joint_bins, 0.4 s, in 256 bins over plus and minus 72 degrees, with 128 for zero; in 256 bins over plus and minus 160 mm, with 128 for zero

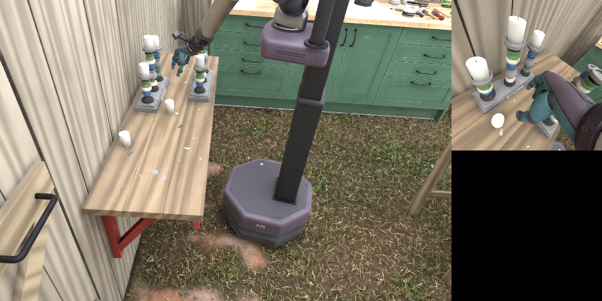R joints -64 64 -40 116 30 -9 75, 508 137 977, 28 23 -93, 64 -77 0, 37, tips 15 11 124, 15 83 126, 6 43 74, -10 40 66, -21 39 59. Torso joints 879. Base. Camera -2 1367 1625, 16 -75 -64, -97 -25 6

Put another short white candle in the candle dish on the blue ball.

132 144 140 117 120 111 131 97 128 128 128 128 128 128 128 128 128 128 128 128 128 128 128 128 128 128 128
